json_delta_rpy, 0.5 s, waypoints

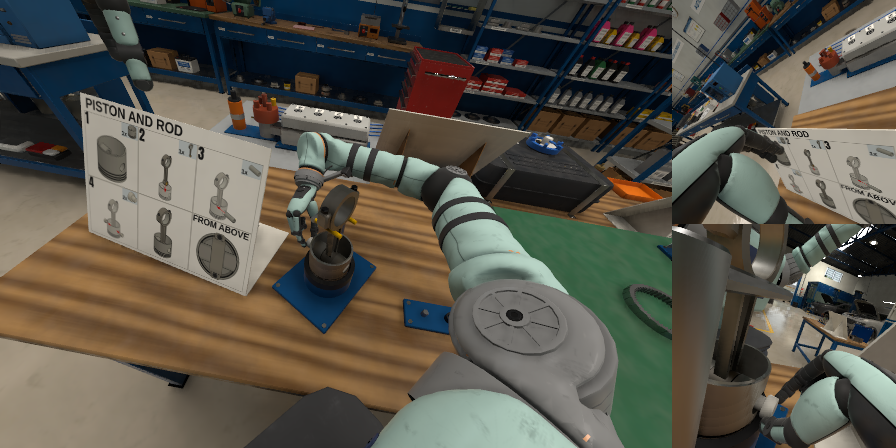R 414 -223 88, -54 7 -84, -25 94 25, 9, tips 13 24 104, 13 54 105, 6 37 56. L 464 -58 398, 0 0 -100, -100 0 0, 81, tips 13 10 103, 18 -89 104, 3 -90 105. Base. Camera 159 -54 464, 50 -48 -72, -59 -80 11

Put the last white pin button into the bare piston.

{"right": {"position": {"x": -10.4, "y": -2.8, "z": -0.3}, "rotation": {"roll": 0.4, "pitch": 0.2, "yaw": -0.5}, "grip": 0.00, "thumb": {"thumb_x": -0.5, "thumb_y": 4.6, "thumb_z": -0.9}, "index": {"index_x": -0.3, "index_y": -5.0, "index_z": -0.9}, "middle": {"middle_x": -0.1, "middle_y": 0.0, "middle_z": 1.3}}, "left": {"position": {"x": -0.1, "y": 0.2, "z": 0.1}, "rotation": {"roll": -0.1, "pitch": -0.1, "yaw": 0.0}}}
